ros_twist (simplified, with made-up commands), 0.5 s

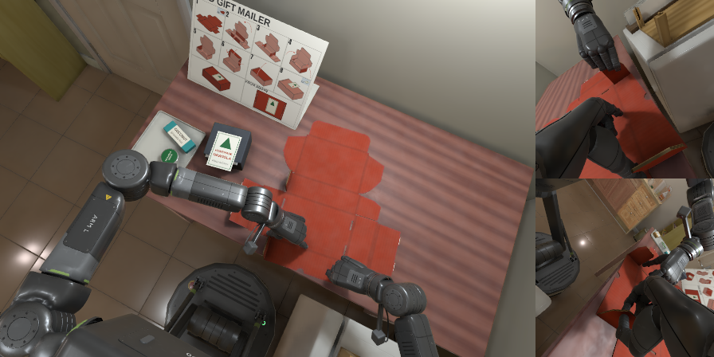R 367 -287 936, 17 2 -98, -11 99 0, 0, tips 17 36 107, 20 49 108, 7 45 63, -10 42 56, -22 42 50. L 392 -118 911, -8 -1 -100, -11 99 0, 70, tips 15 13 123, 15 -102 125, 6 -43 74, -10 -40 66, -21 -39 60. Base. Camera 273 -99 1870, 26 12 -96, 44 -90 1

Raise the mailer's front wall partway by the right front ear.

right_twist: {linear: {x: -0.056, y: 0.065, z: 0.000}, angular: {x: 0.00, y: 0.00, z: -0.16}}
right_gripper: {position: 0.000}
right_thumb: {thumb_x: 0.000, thumb_y: 0.000, thumb_z: 0.000}
right_index: {index_x: 0.000, index_y: 0.000, index_z: 0.000}
right_middle: {middle_x: 0.000, middle_y: 0.000, middle_z: 0.000}
right_ring: {ring_x: 0.000, ring_y: 0.000, ring_z: 0.000}
right_little: {little_x: 0.000, little_y: 0.000, little_z: 0.000}
left_twist: {linear: {x: -0.027, y: 0.060, z: -0.002}, angular: {x: 0.00, y: 0.00, z: -0.16}}
left_gripper: {position: 0.070}
left_thumb: {thumb_x: 0.000, thumb_y: 0.000, thumb_z: 0.000}
left_index: {index_x: 0.000, index_y: 0.000, index_z: 0.000}
left_middle: {middle_x: 0.000, middle_y: 0.000, middle_z: 0.000}
left_ring: {ring_x: 0.000, ring_y: 0.000, ring_z: 0.000}
left_little: {little_x: 0.000, little_y: 0.000, little_z: 0.000}
cmd_vel: {linear: {x: 0.000, y: 0.000}, angular: {z: 0.000}}
